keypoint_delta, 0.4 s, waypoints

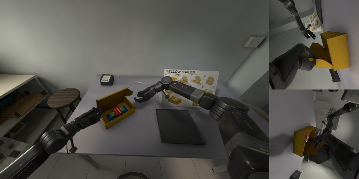R 34 461 467, -74 51 44, -47 7 -88, 36, tips 15 21 125, 24 72 125, 7 72 125, -10 40 66, -21 39 59. L -218 457 334, -4 33 94, -98 17 -10, 0, tips 10 -43 122, 17 -53 125, 6 -56 125, -10 -43 56, -22 -41 51. Base. Head -15 36. Camera 592, 1 64 76, 100 -2 0

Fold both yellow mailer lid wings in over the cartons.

R464486529501510496506518485t500501500i500500500m500500500r500500500l500500500 L499509503498503498498503499t510472486i503517493m500516491r500501500l500500500 B500500500
